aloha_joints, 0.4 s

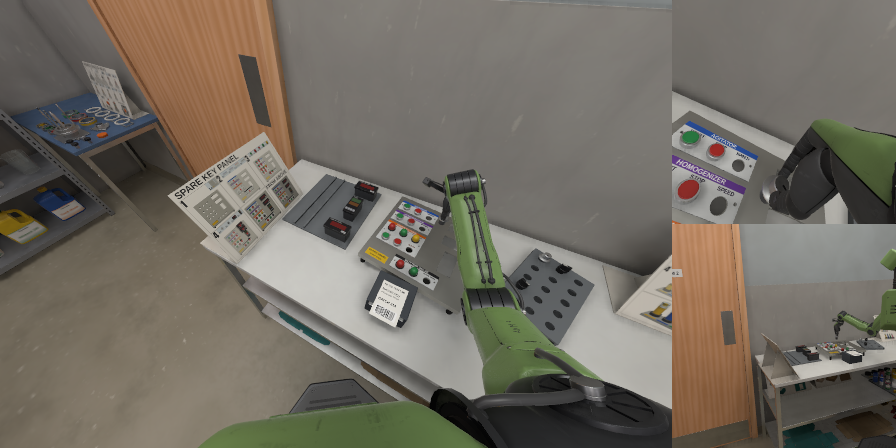R joints 31 28 84 -88 41, 594 -427 153, 0 -1 -100, 64 -76 0, 8, tips 15 30 124, 15 61 126, 7 45 63, -10 42 56. Torso joints 810. Base. Camera 127 -8 702, 64 -7 -76, -10 -99 0
[0.537, 0.485, 1.467, -1.542, 0.716, 0.08, 0.015, 0.030, 0.124, 0.015, 0.061, 0.126, 0.007, 0.045, 0.063, -0.010, 0.042, 0.056, 0.810, 0.000, 0.000, 0.000]

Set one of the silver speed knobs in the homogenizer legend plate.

[0.509, 0.393, 1.431, -1.415, 0.587, 0.00, 0.017, 0.046, 0.119, 0.017, 0.047, 0.121, 0.006, 0.044, 0.063, -0.010, 0.042, 0.056, 0.810, 0.000, 0.000, 0.000]
